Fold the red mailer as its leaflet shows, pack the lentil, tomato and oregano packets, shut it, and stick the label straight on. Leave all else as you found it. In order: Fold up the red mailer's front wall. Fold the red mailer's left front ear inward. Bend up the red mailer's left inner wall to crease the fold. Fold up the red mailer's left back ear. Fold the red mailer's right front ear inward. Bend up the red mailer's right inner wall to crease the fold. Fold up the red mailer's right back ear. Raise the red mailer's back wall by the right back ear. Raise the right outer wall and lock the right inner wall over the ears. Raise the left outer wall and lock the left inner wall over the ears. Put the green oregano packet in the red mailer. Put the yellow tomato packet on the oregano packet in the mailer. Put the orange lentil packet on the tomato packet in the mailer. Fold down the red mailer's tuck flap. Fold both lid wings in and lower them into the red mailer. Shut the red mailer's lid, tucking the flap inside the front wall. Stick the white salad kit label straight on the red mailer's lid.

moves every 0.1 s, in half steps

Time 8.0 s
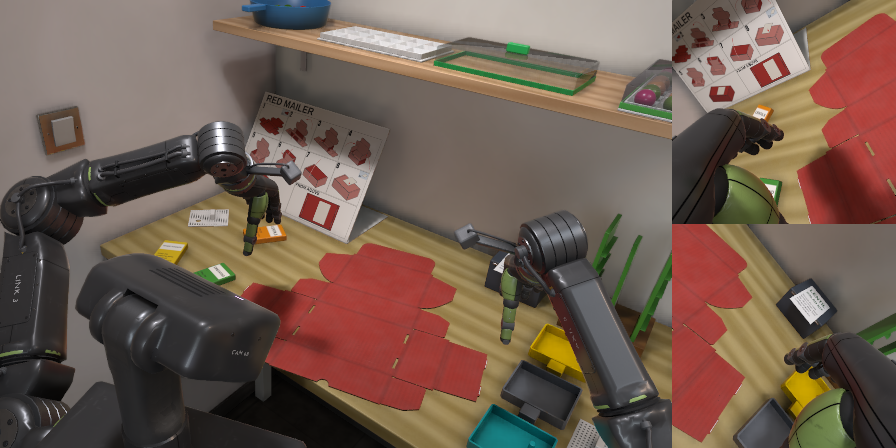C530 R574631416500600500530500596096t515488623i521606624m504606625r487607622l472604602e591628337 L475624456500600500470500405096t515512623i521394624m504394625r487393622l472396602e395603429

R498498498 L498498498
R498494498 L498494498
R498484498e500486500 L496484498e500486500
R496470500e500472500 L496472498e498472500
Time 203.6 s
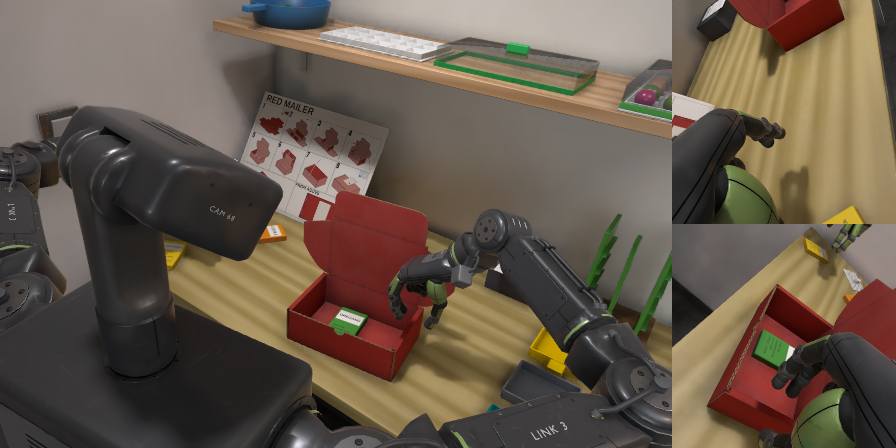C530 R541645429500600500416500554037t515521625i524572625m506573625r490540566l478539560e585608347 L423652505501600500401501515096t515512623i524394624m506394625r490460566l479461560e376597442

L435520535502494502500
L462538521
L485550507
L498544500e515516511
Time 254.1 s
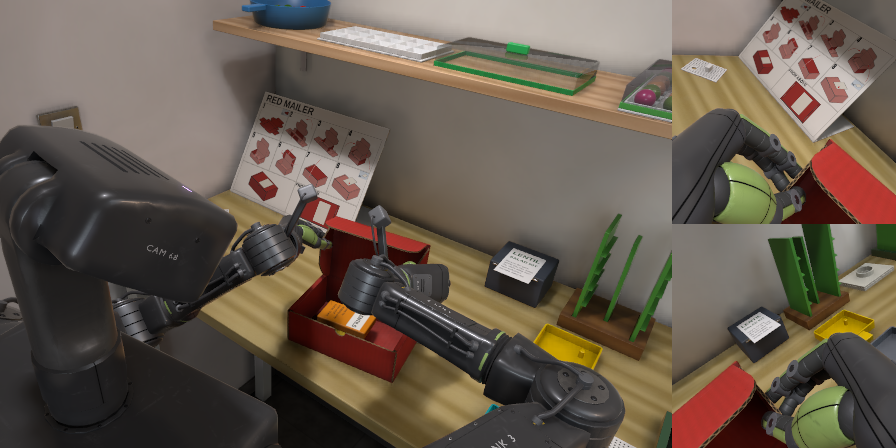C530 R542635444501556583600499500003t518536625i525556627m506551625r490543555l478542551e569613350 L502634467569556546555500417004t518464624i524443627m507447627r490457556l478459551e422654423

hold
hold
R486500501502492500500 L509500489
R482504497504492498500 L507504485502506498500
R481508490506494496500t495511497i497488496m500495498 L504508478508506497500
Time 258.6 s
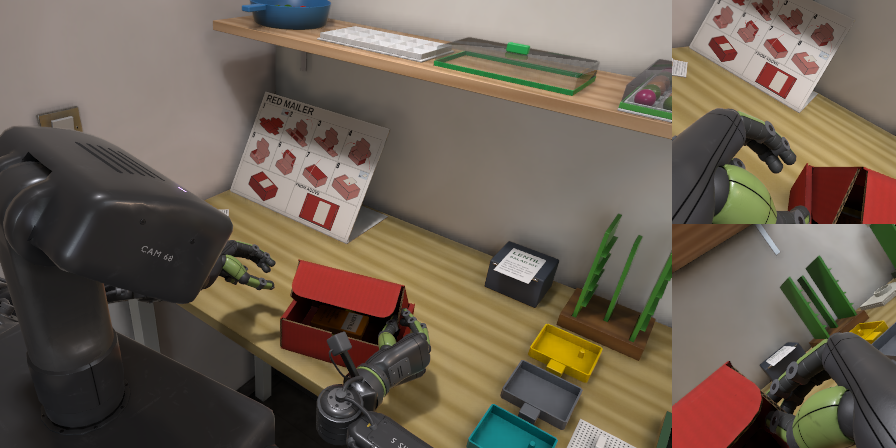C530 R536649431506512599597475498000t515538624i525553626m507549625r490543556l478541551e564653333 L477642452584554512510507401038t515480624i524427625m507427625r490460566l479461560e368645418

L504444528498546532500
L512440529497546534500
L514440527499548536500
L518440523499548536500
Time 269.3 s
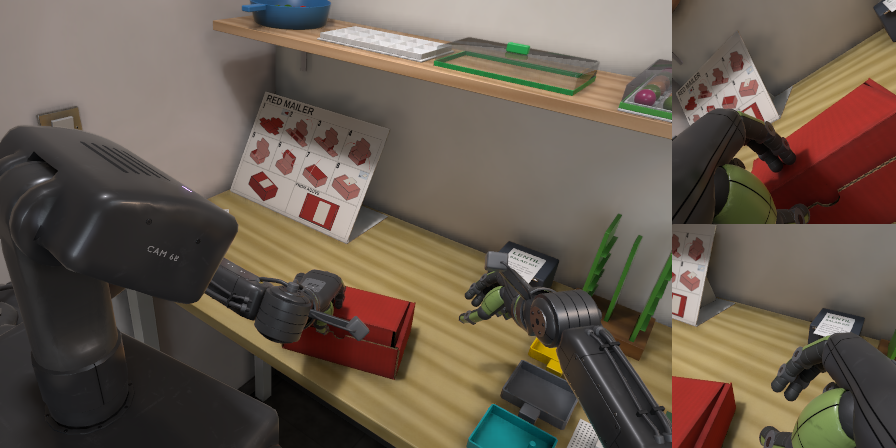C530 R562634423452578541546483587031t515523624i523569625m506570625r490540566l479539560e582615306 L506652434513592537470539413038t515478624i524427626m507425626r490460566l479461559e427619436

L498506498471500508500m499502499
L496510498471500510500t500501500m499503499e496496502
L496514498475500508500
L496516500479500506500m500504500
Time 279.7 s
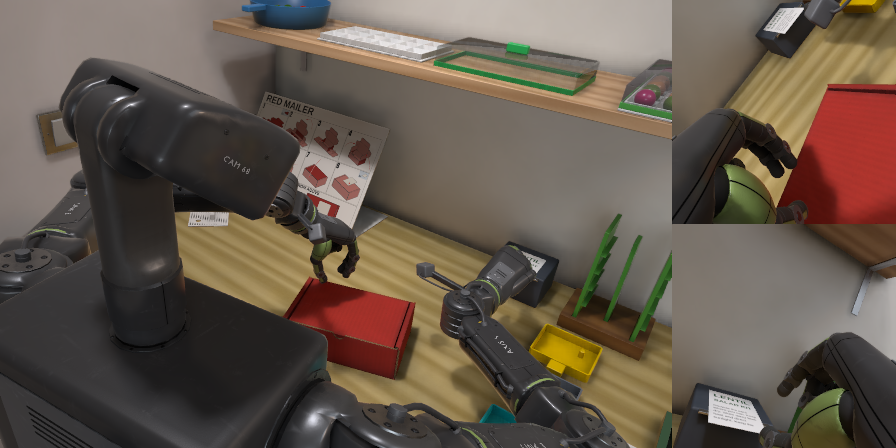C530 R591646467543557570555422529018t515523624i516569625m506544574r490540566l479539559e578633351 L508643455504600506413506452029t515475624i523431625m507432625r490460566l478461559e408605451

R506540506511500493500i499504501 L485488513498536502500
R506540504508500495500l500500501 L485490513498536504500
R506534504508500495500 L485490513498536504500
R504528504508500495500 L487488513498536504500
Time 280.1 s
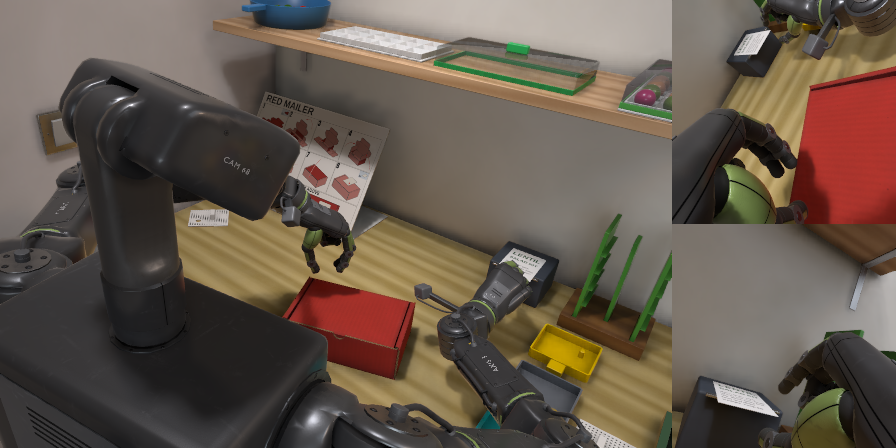C530 R592654469545549574551417524022t515522625i515572626m507544574r490540566l478539560e574638352 L505641458503600503403504477029t515475624i523431625m507432625r490460566l478461559e404605450

R502518500 L485488515498536504500
R500508498 L485488513498536502500
L485490511498534502500
L487488511498532502500
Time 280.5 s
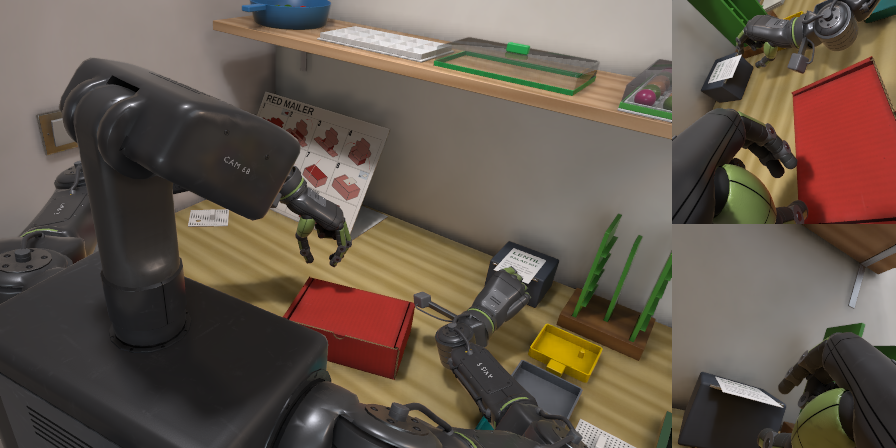C530 R593657469546547575550416522022t515521625i515572626m507544575r490540566l478539560e572640353 L502638461502600501400502503029t515475624i523431625m507432625r490460566l478461559e404605450

L489490509498526502500
L494494506500518502500
L496496502
hold
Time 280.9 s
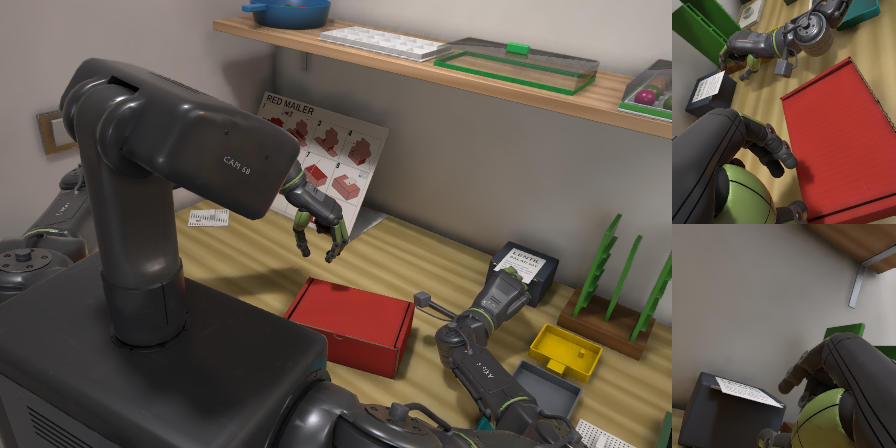C530 R593657469546547575550416522022t515521625i515572626m507544575r490540566l478539560e572640353 L500637463501600500401501516029t515475624i523431625m507432625r490460566l478461559e405605450

L498498498500500500500
hold
Rt500506500i500495500
R502498504t500507500i500493500e497494512
R505498512t500507500e494494520
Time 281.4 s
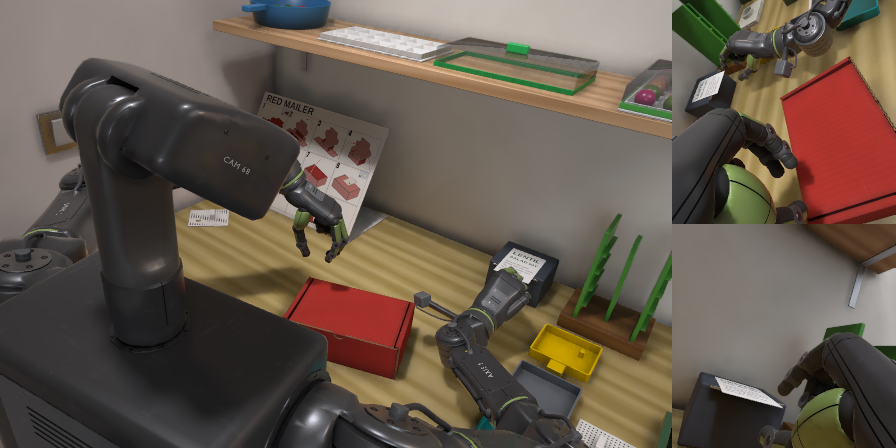C530 R593657469546547575550416522016t515525625i515569626m507544574r490540566l478539560e572639353 L500637463501600500401501516029t515475624i523431625m507432625r490460566l478461559e405605450

R508498521t500506500i501493500e488496527 Le502494500
R512502529t500505500i501493500e481496533
R516498531502500498500t500505500i501493500e479492536
R516498527t499505500i500493500
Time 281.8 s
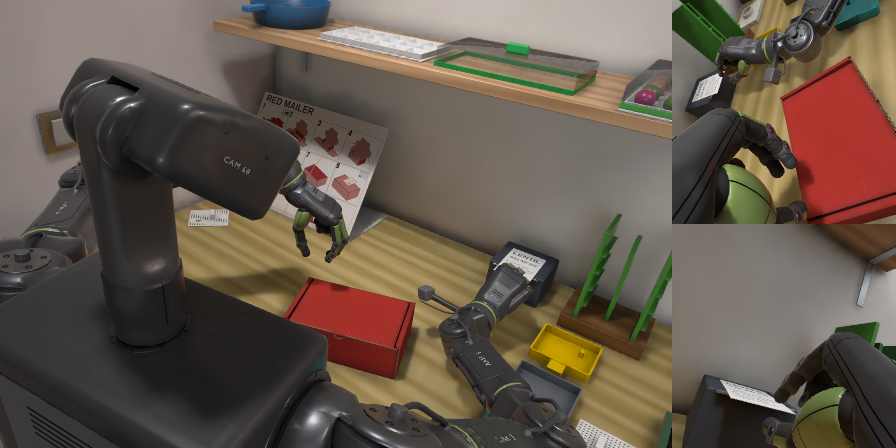C530 R595657475546547575550416522007t515531625i516562626m507544575r490540566l478539560e569638359 L500637463501600500401501516029t515475624i523431625m507432625r490460566l478461559e405604450

R518496525t499505500i500493500
R516496523t500505500i501493500
R515498517t500506499i501494499
R511496513t500506500
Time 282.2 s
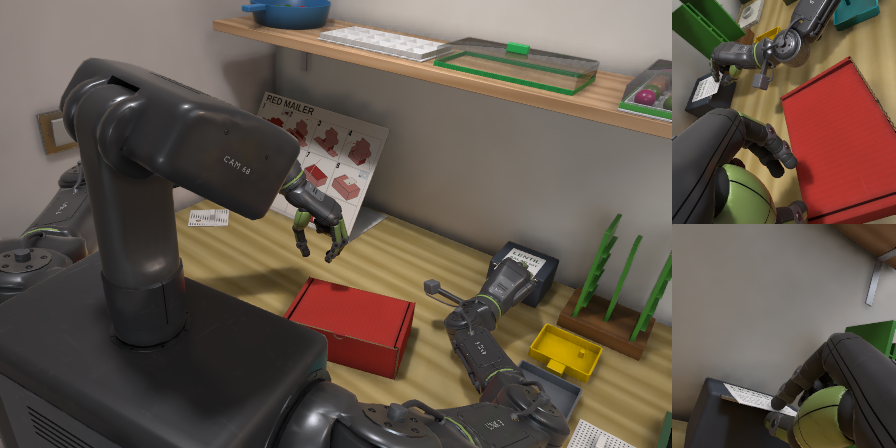C530 R599658481547546575549416522000t515537625i517553626m507544575r490540566l478539560e566637365 L500637463501600500401501516029t515475624i523431625m507432625r490460566l478461559e405604450

R510494507
R504498504t500503499
Rt501507497i501491497m500500499r500500499l500500499
Rt501511495i502486495m500500497r500500497l501500497
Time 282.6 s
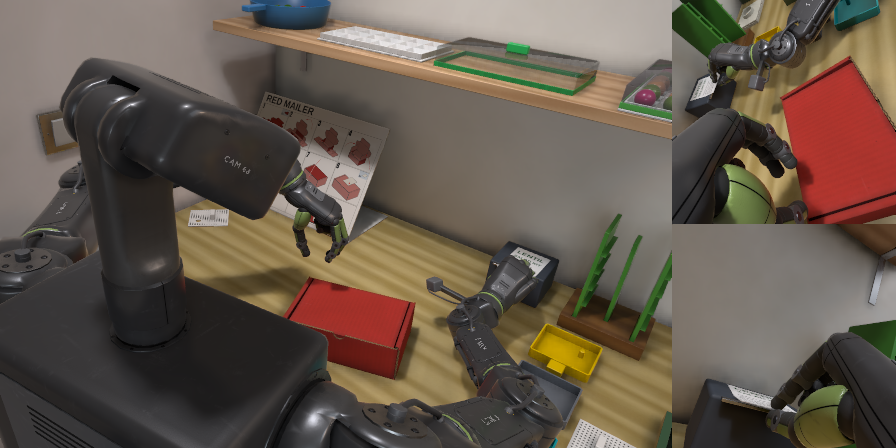C530 R601658483547546575549416521000t514539625i516553626m507544574r490540566l478539560e565636367 L500637463501600500401501516029t515475624i523431625m507432625r490460566l478461559e405604450

Rt502514495i503484494
Rt502515494m500500497r500500497l501501497
Rt502516494i503485494m500500497r500500497l501501497
R498498496m500500497
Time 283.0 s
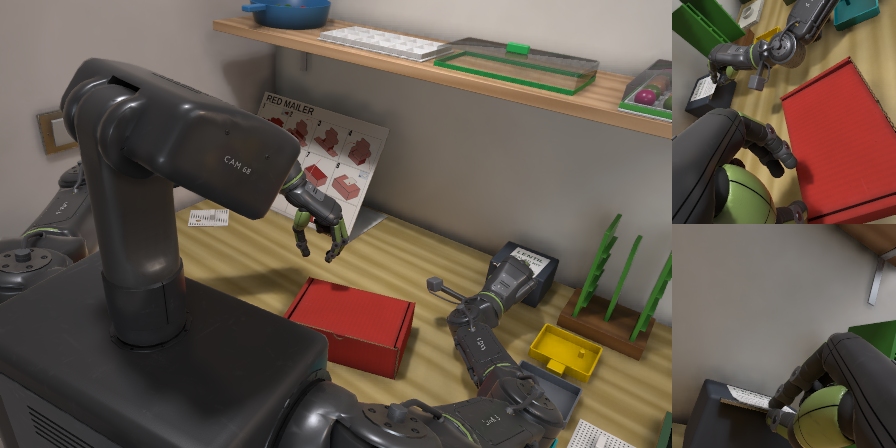C530 R601658482547546575549416521000t515540624i520551626m507544571r490540562l479540556e565636366 L500637463501600500401501516029t515475624i523431625m507432625r490460566l478461559e405604450

Ri500484493m500500497r500500497l500500498
Rm500500497r500500497l500500498
Rt502515494m500500497l500500498
Rt504515494i500486493m500500497r500501498l500501498
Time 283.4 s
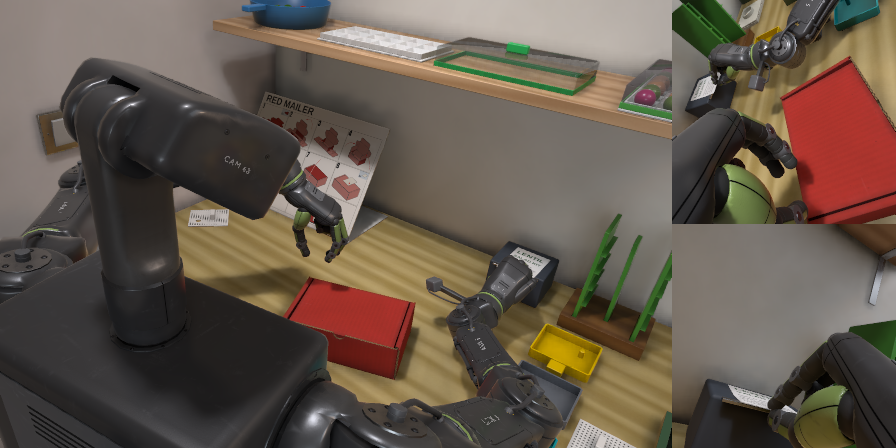C530 R600658483547546575549416521000t513540624i519550625m507544567r491540559l479540553e565636366 L500637463501600500401501516029t515475624i523431625m507432625r490460566l478461559e405604450

hold
Rt505515494i501486494m500500497r499501498l500501499
hold
R500494494
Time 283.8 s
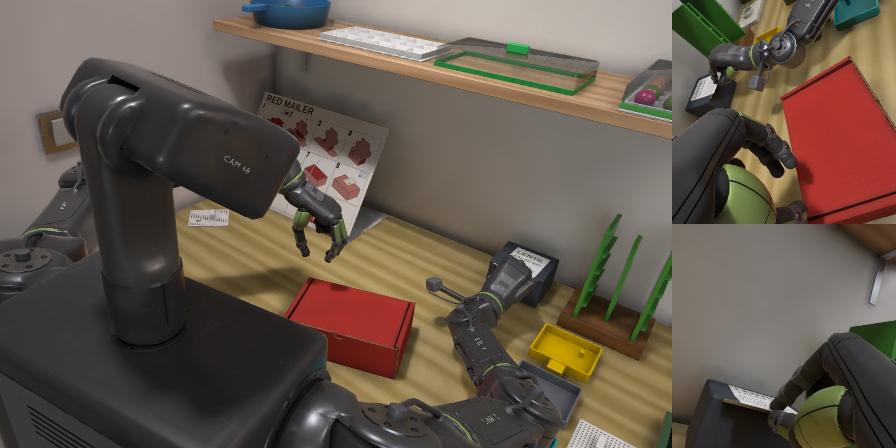C530 R600658483547546575549416521000t513540624i517550625m507544563r490541557l479541552e565636366 L500637463501600500401501516029t515475624i523431625m507432625r490460566l478461559e405604450

R500490494t506516494i502487495m500501499r500502499l500501499
R502482494
R503476492500502502500
R501470490
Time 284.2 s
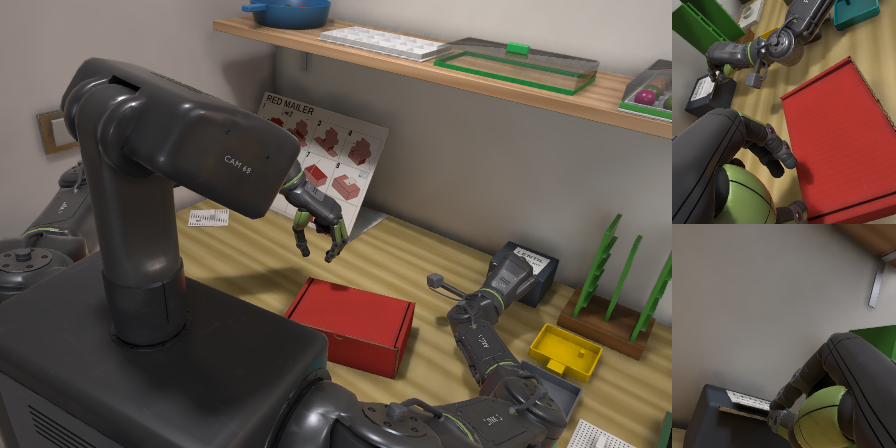C530 R601655483547547575550416521000t514540624i517549625m507545562r490543556l478542551e566635366 L500637463501600500401501516029t515475624i523431625m507432625r490460566l478461559e405604450

R499468490
R497464492504500498500
R497458492506500496500
R495456490506500494500
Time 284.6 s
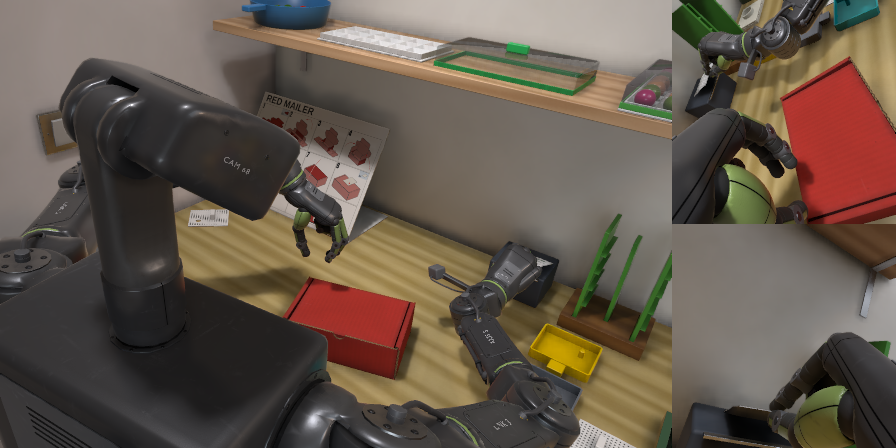C530 R600648481547545576549415519000t513540624i517549625m507545562r490543556l478542551e569634363 L500637463501600500401501516029t515475624i523431625m507432625r490460566l478461559e405604450

R491456487509500493500e512488495
R487460481515500491500
R482466477521500488500
R482478477521500488500t507516494
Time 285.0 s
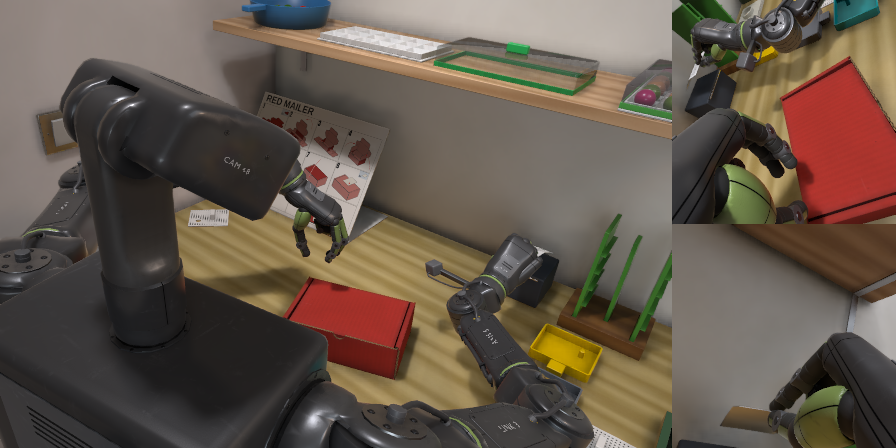C530 R598639478550533580543410510000t513540624i517549625m507545562r490543556l478542551e571634361 L500637463501600500401501516029t515475624i523431625m507432625r490460566l478461559e405604450

R485486481517500489500
R491492487510500495500
hold
hold
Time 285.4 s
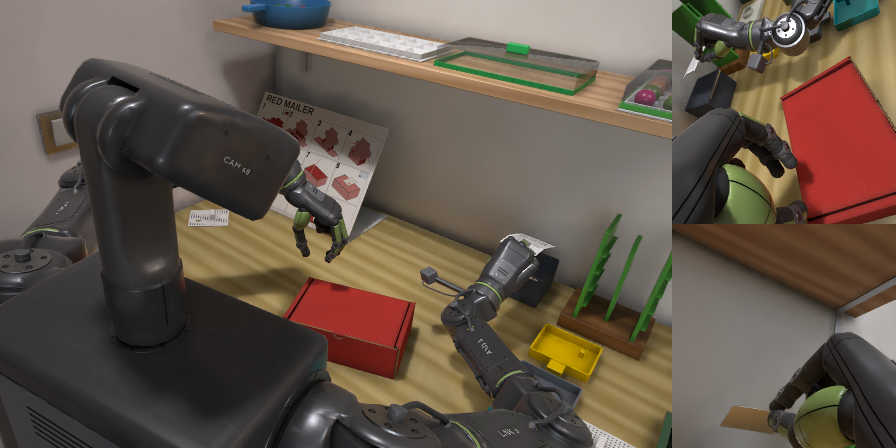C530 R596637475552524582539408503000t514540624i517549625m507545562r490543556l478542551e571635360 L500637463501600500401501516029t515475624i523431625m507432625r490460566l478461559e405604450

hold
hold
R485490491500496500500 L498508498
R467480479498494500500 L498518498500500502500
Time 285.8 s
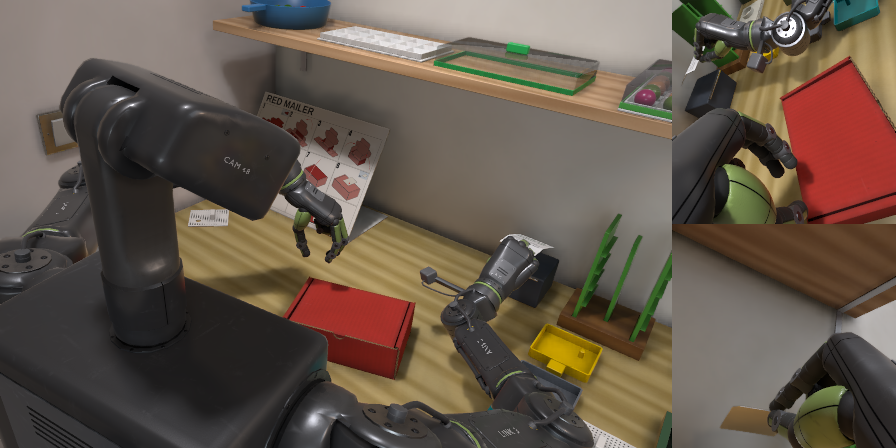C530 R596637475551524582539408503000t514540624i517549625m507545562r490543556l478542551e572635359 L500637463501600500401501516029t515475624i523431625m507432625r490460566l478461559e405605450

R444470468498492500500 L498522498
R427464458498490502500 L500520496
R418466451498488502500e521498467 L500512496
R412474451498486502500e518496471
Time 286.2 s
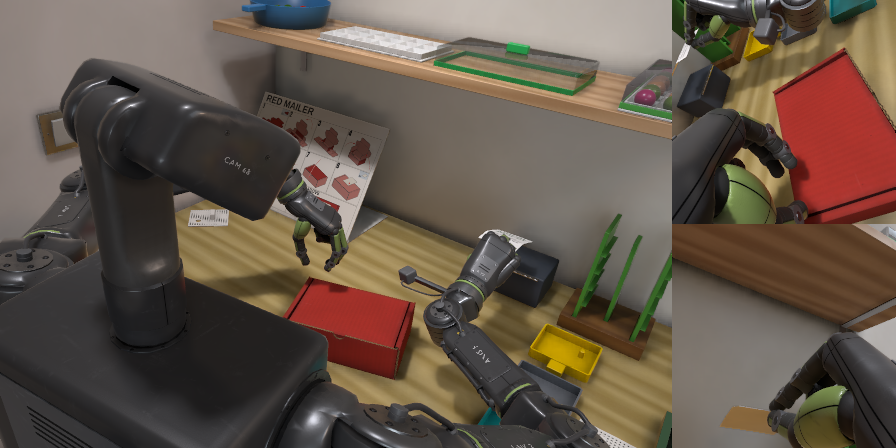C530 R580630467545527586539408508000t514540624i517549625m507545562r490543556l478542551e576635351 L500642463500600500401500516029t515475624i523431625m507432625r490460566l478461559e405606450

R410484451498486502500t508516494i502488495e510502475
R408492449498486502500e504510478
R408494449498486502500e501512482
R408494449498484504500e497514488 L498500498
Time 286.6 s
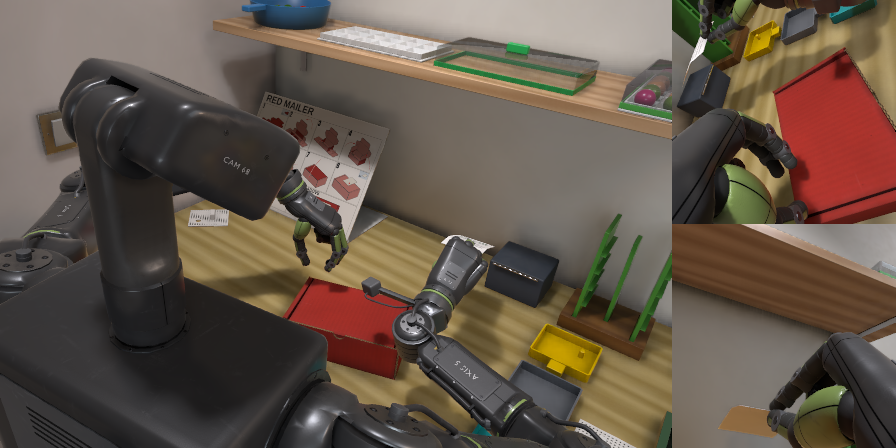C530 R560628456535529589540409514000t514540624i517549625m507545562r490543556l478542551e578637346 L500642463500600500401500516029t515475624i523431625m507432625r490460566l478461559e405606450

R410494449496484504500e495514492
R410498449496486502500e492516497
R408502451498486502500e486520503
R410506451498486502500e482524505
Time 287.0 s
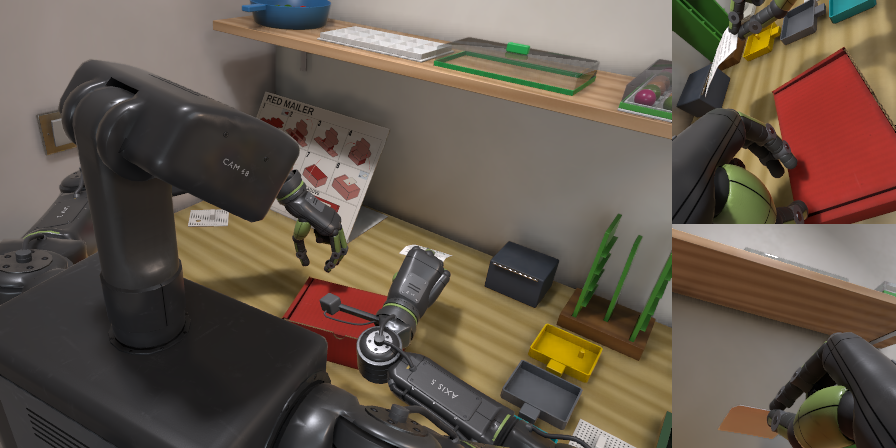C530 R540628446525532592540411520000t514540624i517549625m507545562r490543556l478542551e576640345 L500643463500600500401500516029t515475624i523431625m507432625r490460566l478461559e405607450

R410512451498486502500e478526504
R412520451498486502500t508515495i502490496e474530504
R419524456498486502500t508513495i502491496e472532504 L500498498
R431528463498488502500t507511496i501492497e472532502
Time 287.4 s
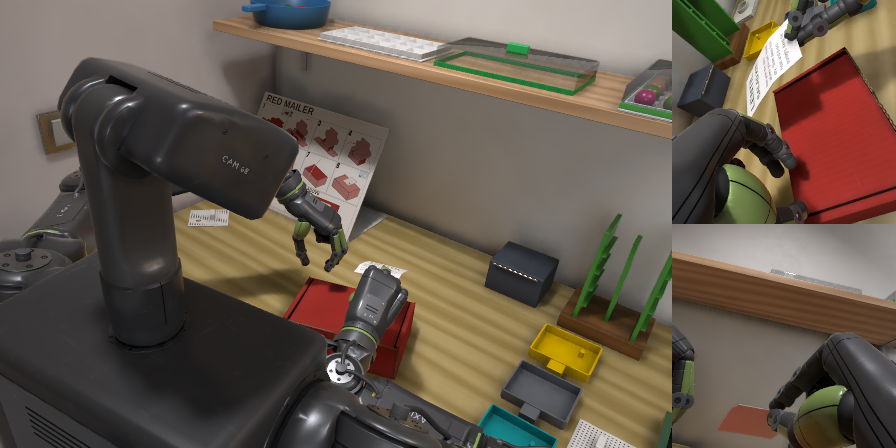C530 R521632436515534593539412526000t515540624i517550625m507545562r490543556l478542551e570647346 L500643463500600500401500516029t515475624i523431625m507432625r490460566l478461559e405607450

R454532478t506509497i501493497e480524500
R476536494500496500500t504506498i500495498m500500501
R494532504r500500501l500499501
R502524504
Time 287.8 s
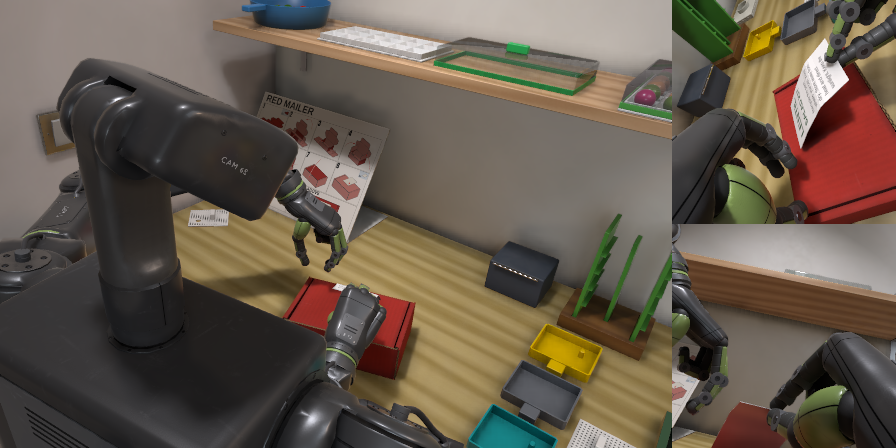C530 R514639434511534593538412528000t515540624i517551625m507545563r490543556l478542551e567651345 L500643463500600500401500516029t515475624i523431625m507432625r490460566l478461559e405607450

R502510502m500500501
hold
hold
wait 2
R502498498
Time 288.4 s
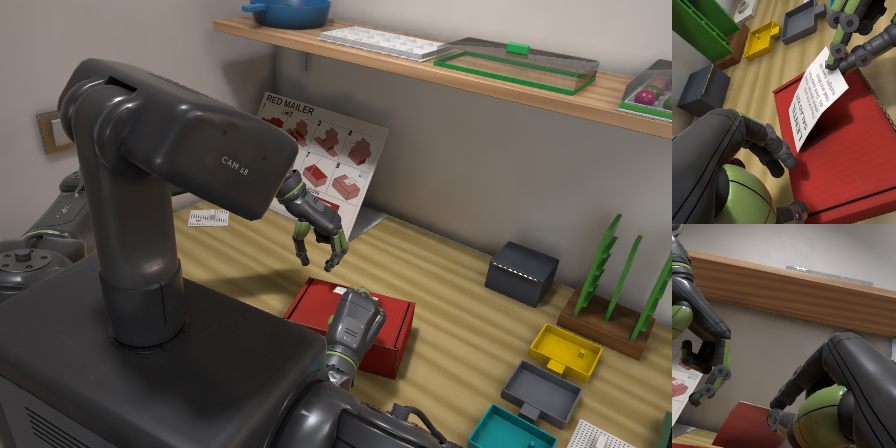C530 R514641435511534593538412528000t515540624i517551625m507545564r490543557l478541552e567652345 L500643463500600500401500516029t515475624i523431625m507432625r490460566l478461559e405607450

hold
R502498498
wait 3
R502498500500500498500
R504498502498500496500
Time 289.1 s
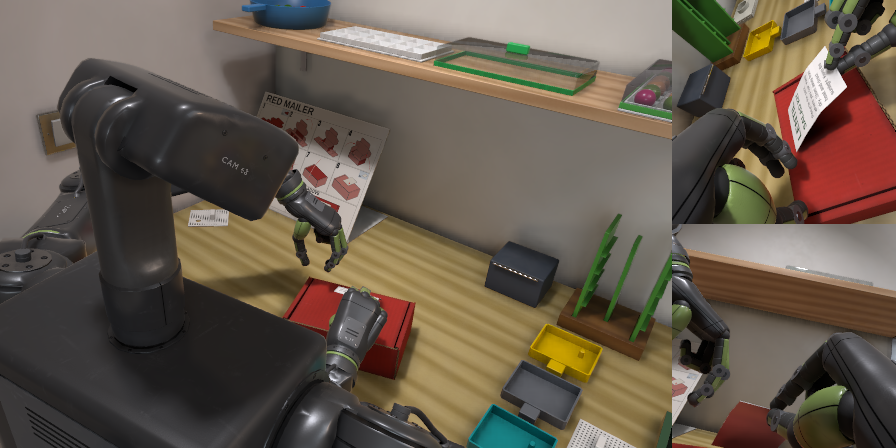C530 R515641435511534593538412528000t515540624i517551625m507545564r490543557l478541552e567651345 L500643463500600500401500516029t515475624i523431625m507432625r490460566l478461559e405607450

R506498504499502492500
R508500505501502490500
R506506502501502492500
R502512498
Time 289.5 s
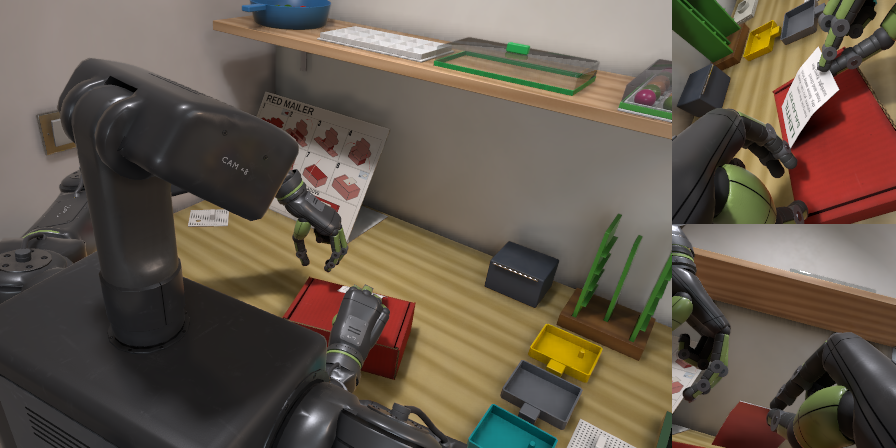C530 R516642436515534593533410528000t515540624i517551625m507545564r490543557l478541552e568650345 L500643463500600500401500516029t515475624i523431625m507432625r490460566l478461559e405607450

R499516492498500498500
R497518490
R497518490e500502498
R499518492
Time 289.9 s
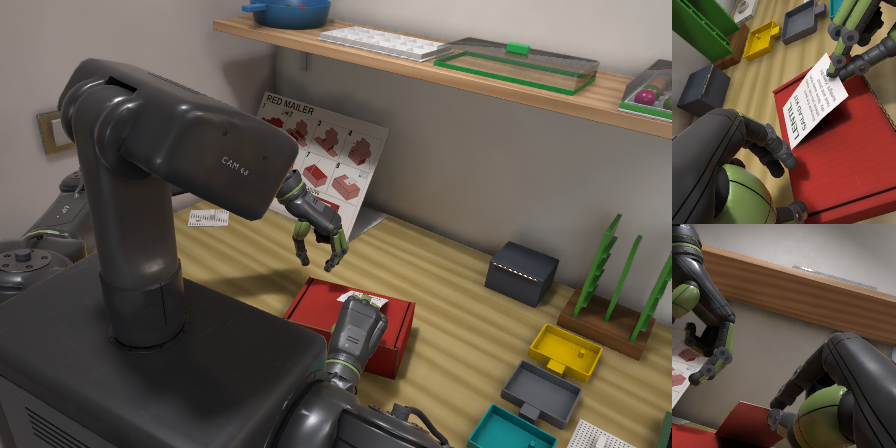C530 R516646435515534593532410528000t515540624i517551625m507545564r490543557l478541552e568651343 L500643463500600500401500516029t515475624i523431625m507432625r490460566l478461559e405607450

R498518494
R498518494
R498514494
R498508494
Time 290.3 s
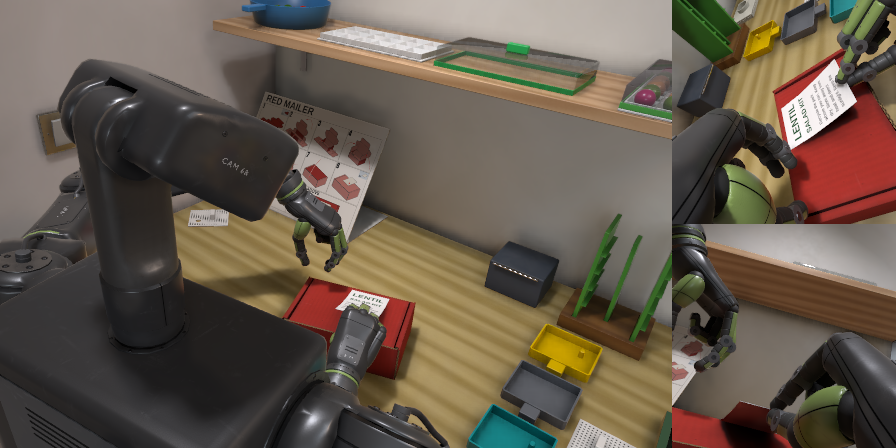C530 R516650434515534593532410528000t515540624i517551625m507545564r490543557l478541552e567653342 L500643463500600500401500516029t515475624i523431625m507432625r490460566l478461559e405607450

R498504496
R500500498
hold
hold
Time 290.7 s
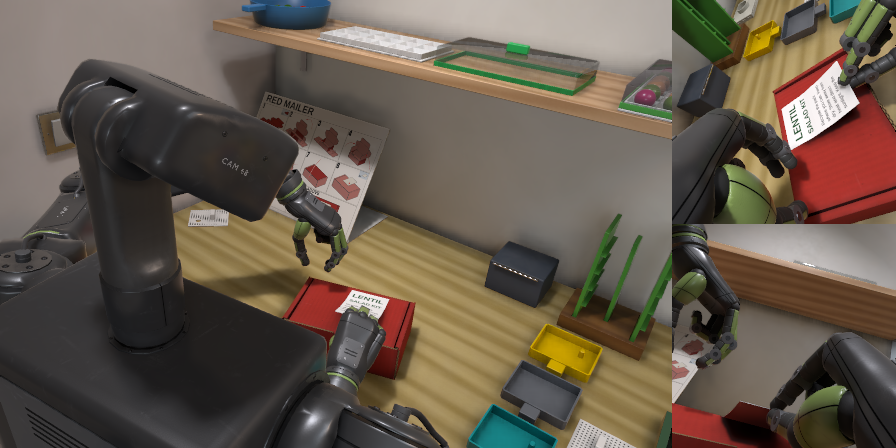C530 R516651434515534593532410528000t515540624i517551625m507545564r490543557l478541552e567653342 L500643463500600500401500516029t515475624i523431625m507432625r490460566l478461559e405607450

L510500495
R498498498 L523504490
R498498498502498500500 L539508483
L552512480
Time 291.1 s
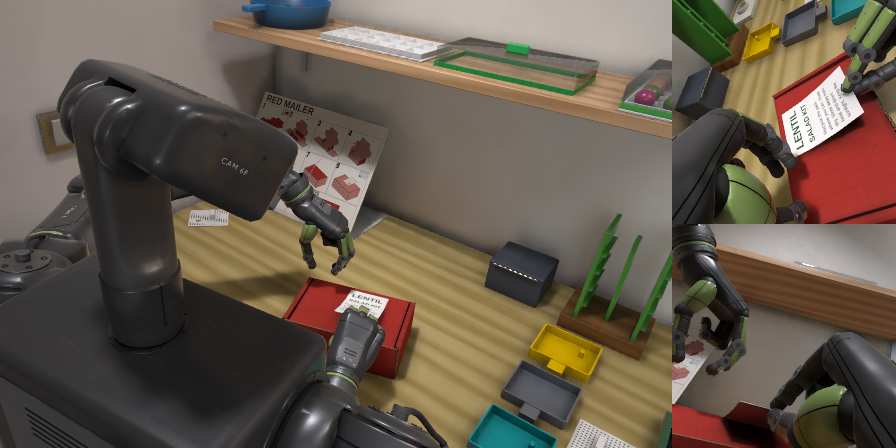C530 R515650434514534593532409528000t515540624i517551625m507545564r490543557l478541552e567653342 L505644461500600500401500516029t515475624i523431625m507432625r490460566l478461559e409607450

R500498496 L558514478502498500500
L560514477
L558514476e554500500
L552514478500500500500e548502498
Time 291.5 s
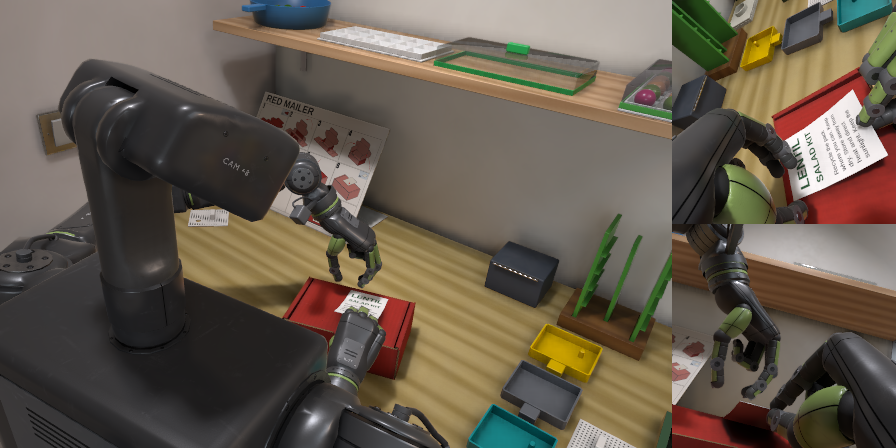C530 R515650434514534593532409528000t515540624i517551625m507545564r490543557l478541552e567653342 L518647457499600500401499516029t515475624i523431625m507432625r490460566l478461559e420608451

L539516485e538506497
L523520490
L508522495
L500520498
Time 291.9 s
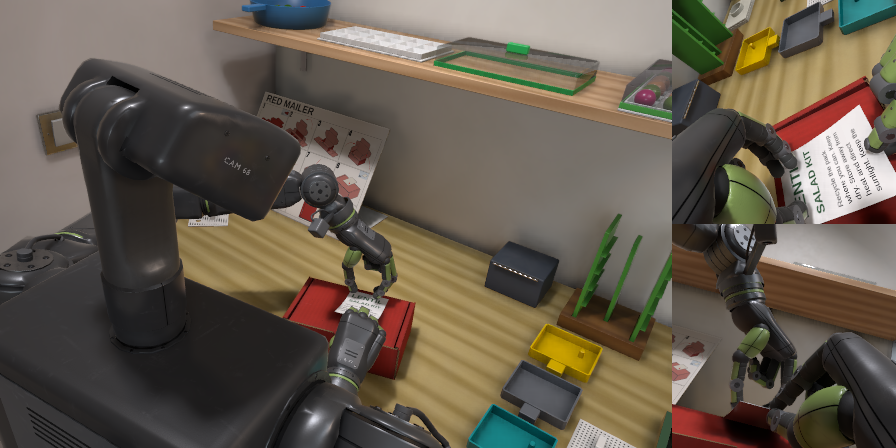C530 R515651434514534593532409528000t515540624i517551625m507545564r490543557l478541552e567653342 L524652455499600500401499516029t515475624i523431625m507432625r490460566l478461559e426610450

L498520498
L498518498
L498516498
L498518498
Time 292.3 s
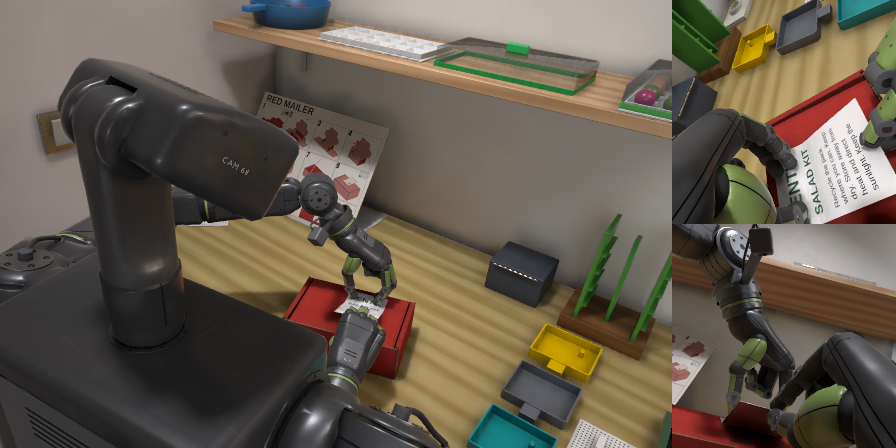C530 R515650434514534593532409528000t515540624i517551625m507545564r490543557l478541552e567653342 L524655455500600500401500516028t515475624i523432625m507432625r490460566l478461559e426612450

L498522498
Ri501492497l501500500 L496522500
Rt504509497i502490496 L496524500t501493499i500501500m500501500r500500499l501500499
Rt504511497i502489496m500500499r500500499 Lt501488498i500504499m500504499r500500497l501500497
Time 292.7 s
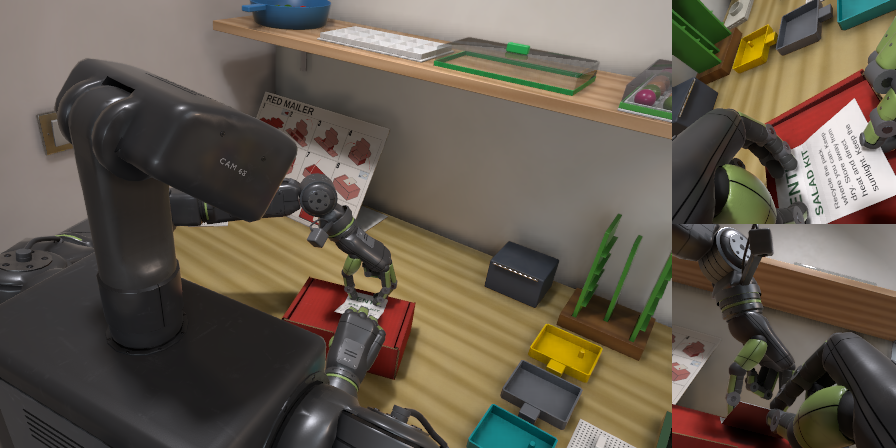C530 R515651434514534593532409528000t515540624i517551625m507545564r490543557l478541552e567653342 L524655454501600500401501516028t515476624i523433625m507433624r490460566l479461559e426612450

Rt504512496i502488495l500501499 Lt501483496i500506498m499506498
Rt504514495i502486494 Li499506499r500500497
Rt503508497i501491497 Lt500493499i500504500m500501500r500500497l501500498
Rt501503499i501497499l500499500 L490520499t500503501i500500501m500498501l501500498
